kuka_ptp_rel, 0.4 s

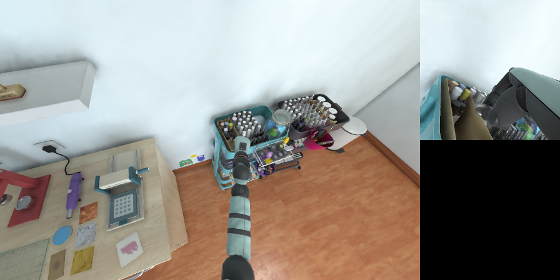R joints 26 17 78 0 -17 0, 628 -294 840, 59 -29 -76, 68 -33 65, 2, tips 15 34 124, 21 50 126, 5 52 125, -12 43 56, -28 40 51. Torso joints 236. Base. Head -17 57. Camera 266 -21 1508, 52 -16 -84, -30 -96 0

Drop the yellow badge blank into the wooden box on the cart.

PTP_REL {A1 -0.06, A2 2.09, A3 -5.12, A4 0.26, A5 0.52, A6 -0.11}
GRIP(0.0)
